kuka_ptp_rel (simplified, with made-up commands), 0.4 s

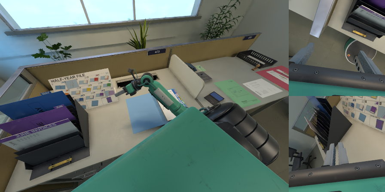R joints 15 28 -12 122 -109 71 7, 537 -123 264, 37 81 -45, 61 -58 -54, 8. L joints -12 110 19 101 110 -92 17, 481 538 433, 0 0 -100, 0 -100 0, 110. Torso joints 682. Base. Head -34 50. Camera 118 -42 719, 53 -36 -77, -56 -83 0

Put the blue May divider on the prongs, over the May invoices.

R: PTP_REL {A1 15.64, A2 -6.61, A3 -9.87, A4 -12.49, A5 1.55, A6 4.25, A7 -10.66}
R: GRIP(9.1)
L: PTP_REL {A1 0.17, A2 -0.07, A3 -0.03, A4 0.10, A5 -0.04, A6 -0.10, A7 0.06}
